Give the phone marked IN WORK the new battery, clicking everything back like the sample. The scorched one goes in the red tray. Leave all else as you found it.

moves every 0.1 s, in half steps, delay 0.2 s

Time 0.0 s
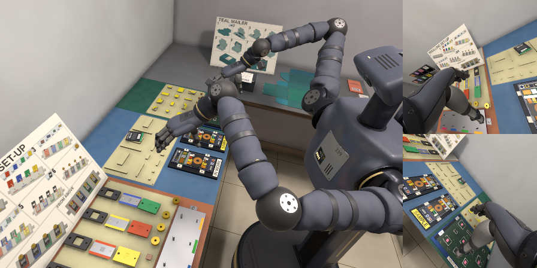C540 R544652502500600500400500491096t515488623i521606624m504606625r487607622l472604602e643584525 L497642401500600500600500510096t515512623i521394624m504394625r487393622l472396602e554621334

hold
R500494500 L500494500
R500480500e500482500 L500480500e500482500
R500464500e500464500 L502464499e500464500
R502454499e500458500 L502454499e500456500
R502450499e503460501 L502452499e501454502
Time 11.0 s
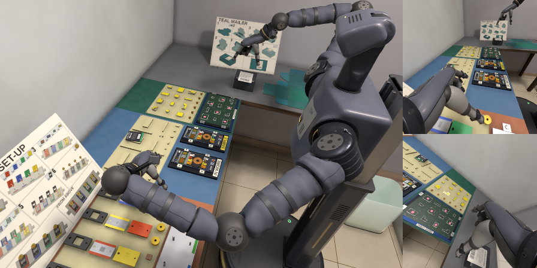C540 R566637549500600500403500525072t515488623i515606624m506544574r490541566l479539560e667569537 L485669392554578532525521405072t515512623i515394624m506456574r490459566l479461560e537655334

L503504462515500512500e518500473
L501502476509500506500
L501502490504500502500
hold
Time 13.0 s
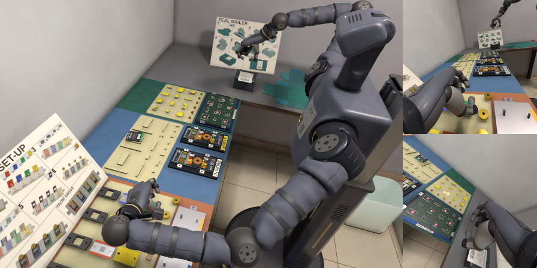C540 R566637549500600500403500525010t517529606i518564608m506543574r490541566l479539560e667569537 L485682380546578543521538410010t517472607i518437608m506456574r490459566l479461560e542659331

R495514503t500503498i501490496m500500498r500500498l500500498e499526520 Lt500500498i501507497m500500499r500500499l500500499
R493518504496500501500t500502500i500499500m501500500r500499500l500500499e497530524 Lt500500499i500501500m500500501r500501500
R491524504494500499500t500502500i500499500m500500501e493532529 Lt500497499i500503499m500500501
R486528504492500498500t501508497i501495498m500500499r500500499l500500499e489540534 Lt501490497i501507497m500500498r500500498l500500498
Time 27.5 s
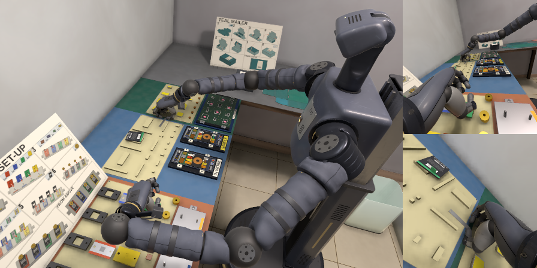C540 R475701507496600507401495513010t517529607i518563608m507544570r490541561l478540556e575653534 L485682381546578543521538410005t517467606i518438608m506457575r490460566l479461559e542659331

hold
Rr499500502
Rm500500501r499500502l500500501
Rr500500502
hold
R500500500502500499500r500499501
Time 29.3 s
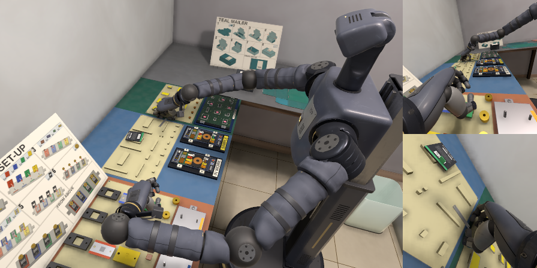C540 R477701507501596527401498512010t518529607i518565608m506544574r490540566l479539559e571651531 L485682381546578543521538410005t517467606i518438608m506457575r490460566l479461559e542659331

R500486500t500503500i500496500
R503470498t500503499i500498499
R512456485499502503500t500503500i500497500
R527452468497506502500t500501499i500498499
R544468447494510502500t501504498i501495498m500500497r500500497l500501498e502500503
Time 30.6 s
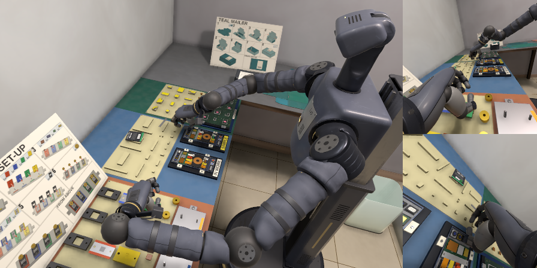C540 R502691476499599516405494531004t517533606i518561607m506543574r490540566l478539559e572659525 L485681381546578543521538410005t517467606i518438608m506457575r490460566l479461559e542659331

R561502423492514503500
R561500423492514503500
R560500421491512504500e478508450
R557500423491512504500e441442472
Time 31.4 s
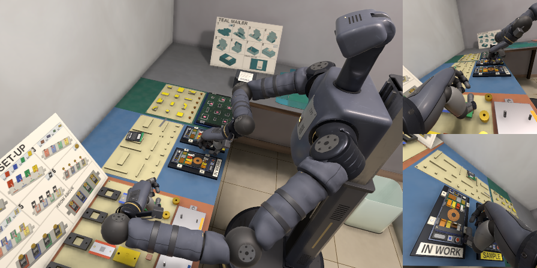C540 R527692443494600503413493549005t518533606i518561607m506543574r490540566l479539560e558652509 L484682381546578543521538410005t517467606i518438608m506457575r490460566l479461559e542659331

R501504502499500498500
hold
hold
R500506500
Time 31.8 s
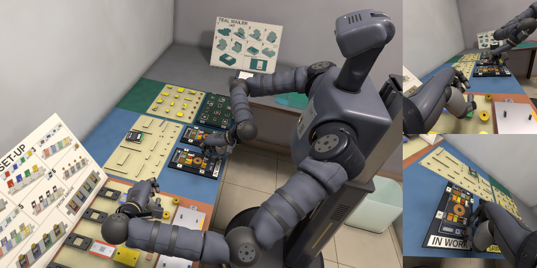C540 R528695442495600503414494550005t518533606i518561607m506543574r490540566l479539560e558652508 L485682381546578543521538410005t517467606i518438608m506457575r490460566l479461559e542659331

R499514503
R499516503
R501512502
R500508500
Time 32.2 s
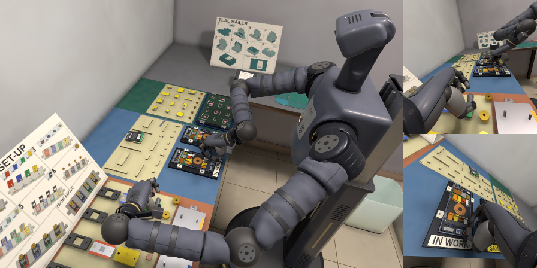C540 R528697442496600503414495550005t518533606i518561607m506543574r490540566l479539560e559653509 L485682381546578543521538410005t517467606i518438608m506457575r490460566l479461559e542659331

hold
Ri500500501
Rt500499502
Rt500502502i500497501
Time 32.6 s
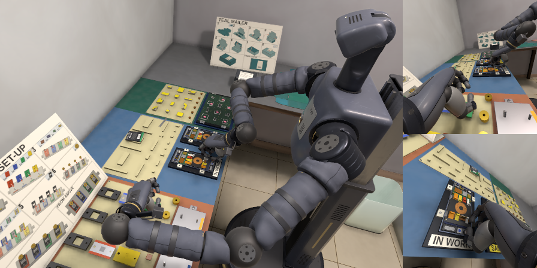C540 R528697442495600503414494550004t517534605i518561607m506543574r490540566l479539560e559653509 L485681381546578543521538410005t517467606i518438608m506457575r490460566l479461559e542659331

Rt500504501i500496500
Ri500495500
R501506502499500498500t500497501i500495500
Ri500495500
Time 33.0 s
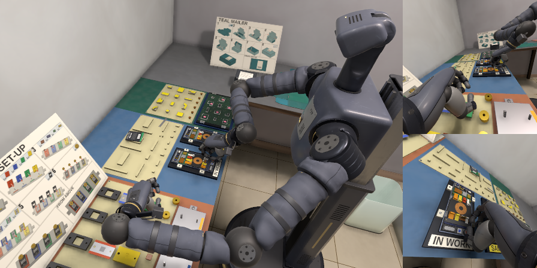C540 R528697442495600503414494550000t517536606i518559608m506543574r490540566l479539560e559653509 L485682381546578543521538410005t517467606i518438608m506457575r490460566l479461559e542659331

Rt500500499i500499499m500500499r500500499l500500499
Rt501503498i501498498m500500497r500500497l500500497
Ri500499499
Rt500504499i500497499m500500497r500500497l501500497
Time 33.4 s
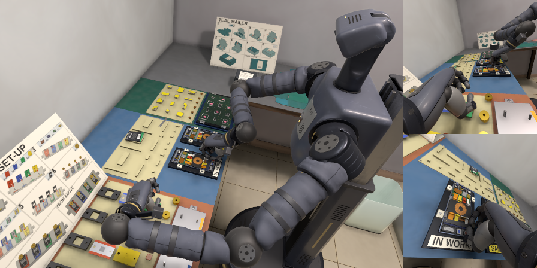C540 R528697442496600502414495550000t517535605i519556607m506543573r490540565l479539559e559653509 L485682381546578543521538410005t517467606i518438608m506457575r490460566l479461559e542659331

Rm500500497r500500497l501500498
hold
Rm500500497r500500497l500500498
Rm500500497r500501498l500501498
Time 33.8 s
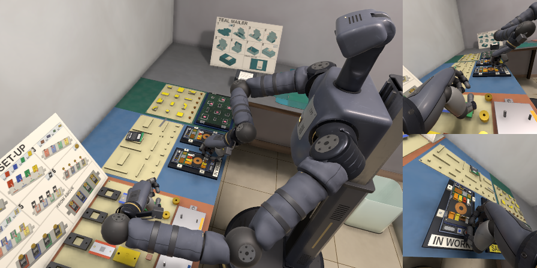C540 R528697442496600502414495550000t517535605i519557607m506544570r490540562l479539556e559653509 L485682381546578543521538410005t517467606i518438608m506457575r490460566l479461559e542659331

Rt501503499m500500499l500501499
R501502502r499501500l500500501
R501500502m500500501r499501501
R499498503500500500500m500500501
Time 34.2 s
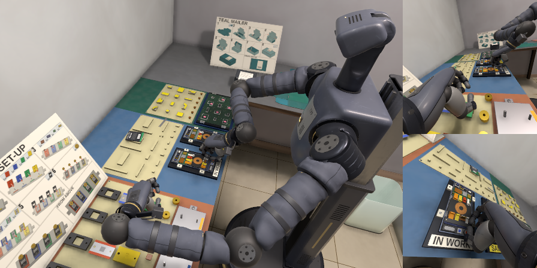C540 R528697442496600502414495550000t517536605i519557607m507544567r490541560l479540554e559653509 L485682381546578543521538410005t517467606i518438608m506457575r490460566l479461559e542659331

R501496504
R501494502
R501492502t500505498i501496498
R500490500
R500490500m500500499r500500499l500501499
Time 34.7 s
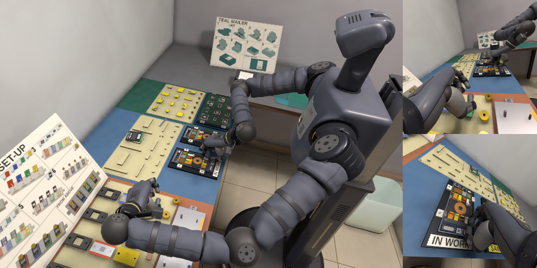C540 R528697443496600502414495550000t518535606i519556608m507543568r490541561l479540555e559653509 L484682381546578543521538410005t517467606i518438608m506457575r490460566l479461559e542659331

R502494499i501495498m500501498r500501498l500501498
R500494500t499505498m500500497r500501497
R500494500m500500497l500501498
R501494502m500500497r500501498l500501498
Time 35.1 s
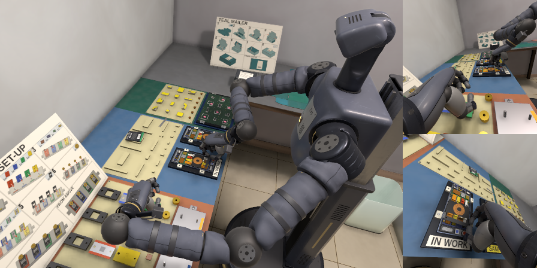C540 R528695443496600502414495550000t518536606i519556608m507544567r490542559l478541554e559653509 L485682381546578543521538410005t517467606i518438608m506457575r490460566l479461559e542659331

R500496500
R500498500
hold
hold
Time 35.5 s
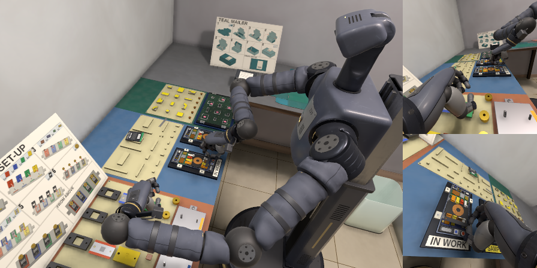C540 R528694443496600502414495550000t518536606i519556608m507544563r490543557l478542551e558652509 L485682381546578543521538410005t517467606i518438608m506457575r490460566l479461559e542659331

R498488504e490476507
R492478513e483452514
R477482534502500499500e488440532
R464492558503498498500e503446551
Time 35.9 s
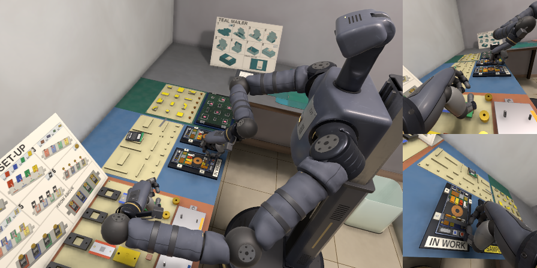C540 R527691444495600502414495550000t518536606i519556608m507544563r490543557l478542551e556647511 L485682381546578543521538410005t517467606i518438608m506457575r490460566l479461559e542659331

R453498574e517460561
R448500580502500499500e525472563
R446500582503500501500e528478556
R446500582504498499500e529480550
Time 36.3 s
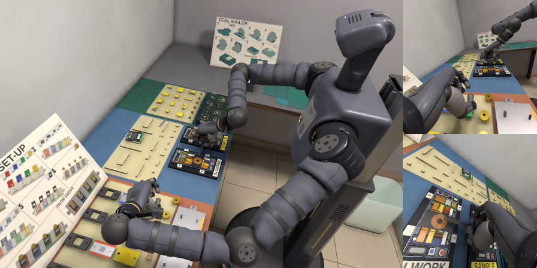C540 R516691461497600505413495549000t518536606i519556608m507544563r490543557l478542551e559638523 L485682381546578543521538410005t517467606i518438608m506457575r490460566l479461559e542659331

R446500582e528480546
R446498582503500501500e529492540
R448500580503500501500
R448500580504498499500t500506497i501494497m500501499r500500499
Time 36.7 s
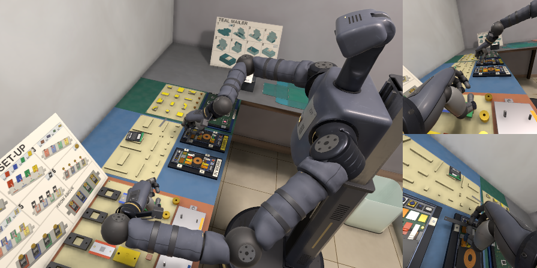C540 R504691479497600507413494549000t518536606i519556608m507544563r490543557l478542551e566634534 L485682381546578543521538410005t517467606i518438608m506457575r490460566l479461559e542659331

R448500580i501494496
R447502579503500501500t500507496i501493495
R449510575503500501500t499508496i501492495
R456520568503500501500t500509495i502491494e507496507
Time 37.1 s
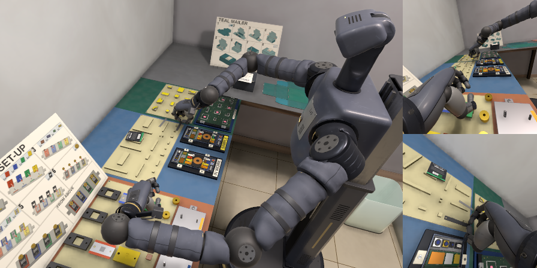C540 R494691495498600509412494548000t518536606i519556608m507545562r490543556l478542551e570633539 L485682381546578543521538410005t517467606i518438608m506457575r490460566l479461559e542659331

R476536540
R493544512
R500538500
R501524497
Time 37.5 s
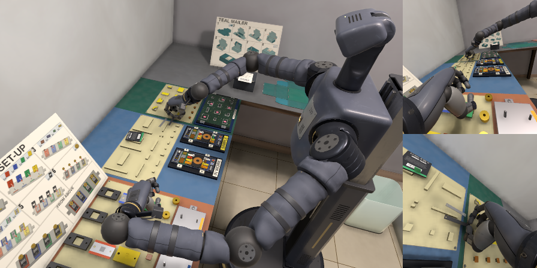C540 R487698505498599510412494548000t519537606i521556608m507545562r490543556l478542551e571634539 L485682381546578543521538410005t517467606i518438608m506457575r490460566l479461559e542659331

R502512499t499506496i499493496
Rt499503498i498496498m500500502r500500501
Ri499497499m500499504r500499502l501499502
Rm500499504r500499503l501499503
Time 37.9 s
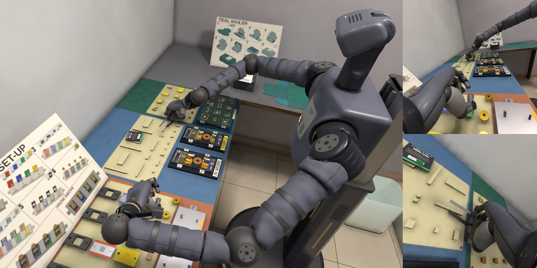C540 R487701504498599510412493548000t517536606i519555607m507545563r490543556l478542551e571636539 L485682381546578543521538410005t517467606i518438608m506457575r490460566l479461559e542659331

Rt500503499m500500502l500500501
Rt500501500i500499500m500501499r500500499l500500499
Rt500499500i500501500m500500498
Rt500498500i500502500m500500498l500501499
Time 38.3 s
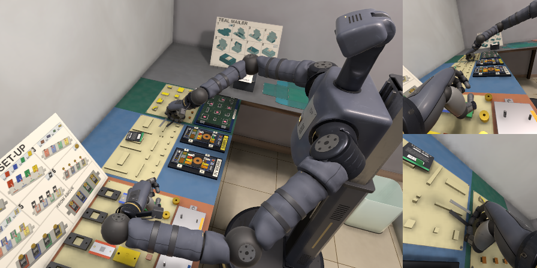C540 R488701504498599510412493548000t517536606i519555608m507545566r490542559l478541553e571636539 L485682381546578543521538410005t517467606i518438608m506457575r490460566l479461559e542659331

Rt500496501i499504500r500501499l500501499
Rt500495501i499505499
Rt500492502i499507500m500499504r500499502l500499501
Rt500493501m500499507r500497504l501498505
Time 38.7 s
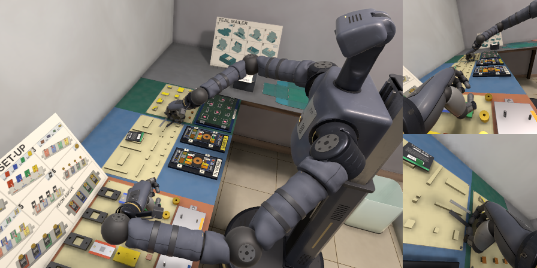C540 R487701505498599510412493548005t517532607i518559608m507545564r490542557l478542552e571636539 L485682381546578543521538410005t517467606i518438608m506457575r490460566l479461559e542659331

Rt500498499m500499507r500498506l500499503
Rt501501499m500500506l501498503
Rr500501503l501499503
Rt500501500r500500502l501499504
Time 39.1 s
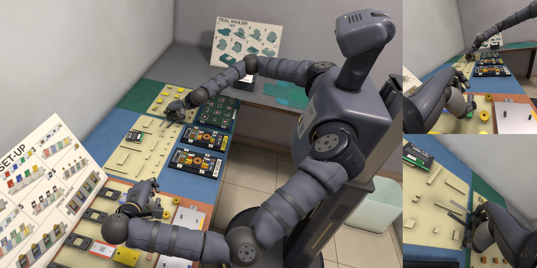C540 R487701505498599510412493548011t517528607i518564608m507543572r490540563l478540555e571636539 L485682381546578543521538410005t517467606i518438608m506457575r490460566l479461559e542659331

Rt500501500r500500502l500500502
Rr500500502l500500502
hold
R500498500t500504500i501496500
R500486500t500505500i501495500
R501472497
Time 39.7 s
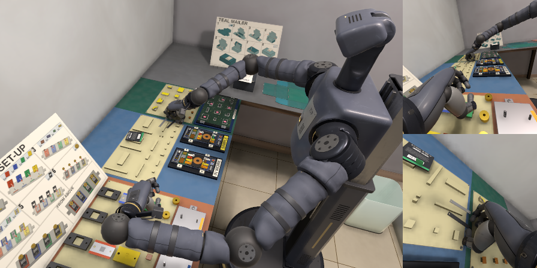C540 R487701504498599510412493548010t518529606i518564608m507543574r490540566l479539560e571636539 L485682381546578543521538410005t517467606i518438608m506457575r490460566l479461559e542659331

R507460481500498500500i500498500
R514456459499494498500t500500499i500498499l500500499
R522470435497490499500t499500500i499500500l501500500e487488492
R527490415496488498500t500500499i500497499e479496480
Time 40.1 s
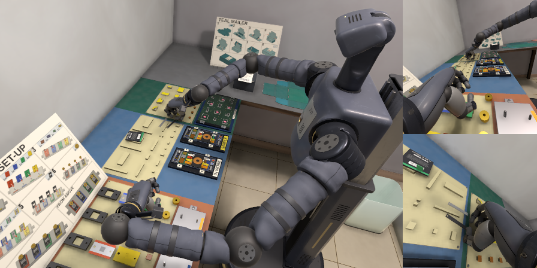C540 R488695502498599510412493547002t518534607i519559608m507543574r490540566l479539560e571633539 L485682381546578543521538410005t517467606i518438608m506457575r490460566l479461559e542659331

R530500408496488498500t501505498i501495498m500500498r500500497l500501498e474502472
R530500408496488498500t500501500i500501500m500500501r499500500l499500500
R530500408496488498500r500500501l500500501
R530500408494488499500
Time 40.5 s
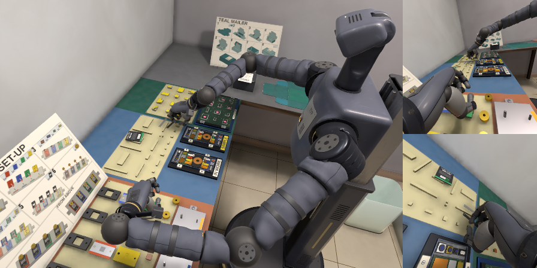C540 R494692483498600508408495539000t518536605i519556606m507543573r490540565l479540558e566633534 L485682381546578543521538410005t517467606i518438608m506457575r490460566l479461559e542659331

R530500408494488499500
R532500407496488498500e472510454
R530500408496488498500e471504452
R529500411496488498500e473508448
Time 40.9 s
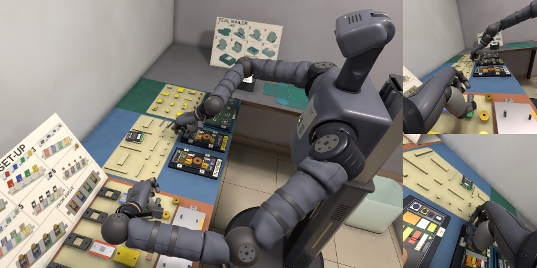C540 R501692462498600504405497530001t517535606i518559607m507543575r490540566l479539560e560636525 L485682381546578543521538410005t517467606i518438608m506457575r490460566l479461559e542659331

R529500413496488498500e477510451
R527500425494490499500e482510455
R517508450496494498500
R508516476499496498500
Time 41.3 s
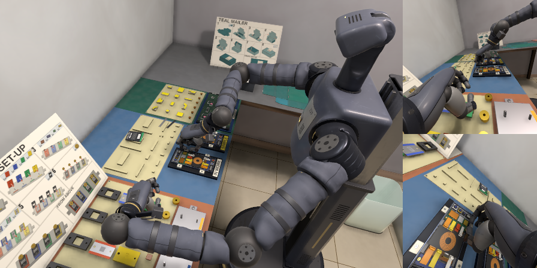C540 R508692443500600501402499522002t517535606i518559607m507543575r490540566l479539560e555638514 L485682381546578543521538410005t517467606i518438608m506457575r490460566l479461559e542659331

R503512493
hold
hold
R500506500
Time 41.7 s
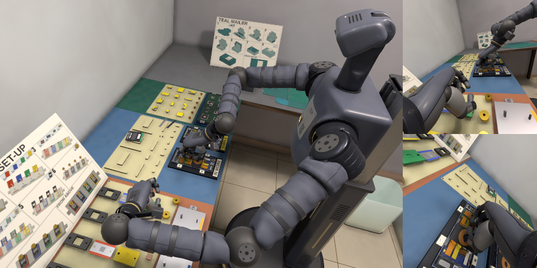C540 R510694437500600500402500519002t517535606i518559607m507543575r490540566l479539560e554640511 L485682381546578543521538410005t517467606i518438608m506457575r490460566l479461559e542659331

R500512500
R500514500498500501500
R500514500
hold
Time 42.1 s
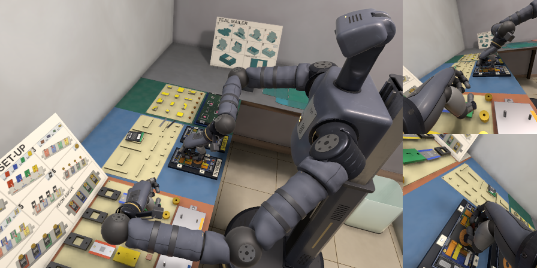C540 R509696437500600500402500519002t517535606i518559607m507543575r490540566l479539560e555641511 L485682381546578543521538410005t517467606i518438608m506457575r490460566l479461559e542659331

hold
R500504500t500499501
hold
Rt500503501i500496500
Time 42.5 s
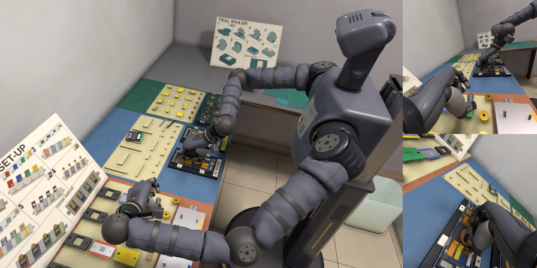C540 R510697437500600499402500519001t517535605i518559607m507543575r490540566l479539560e555642511 L485682381546578543521538410005t517467606i518438608m506457575r490460566l479461559e542659331

Rt500504501
Ri500496501
Rt500500501i500496501
Rt501497500i501495500
Rt501500499i501497498m499500499r500500499l500500499
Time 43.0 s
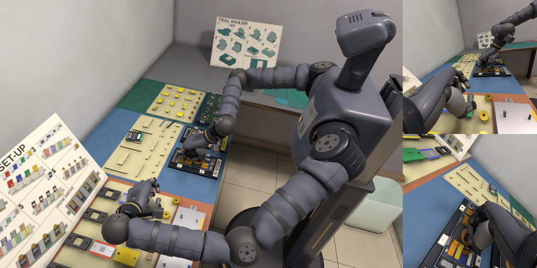C540 R510697437500600499402500519000t517538606i519556608m507543575r490540566l479539560e555642511 L485681381546578543521538410005t517467606i518438608m506457575r490460566l479461559e542659331

Rt501502499m500500498r500500498l500500498
Rt500504499i500498498m500500497r500500497
Rl500500498
R500502500i500497499m500500498
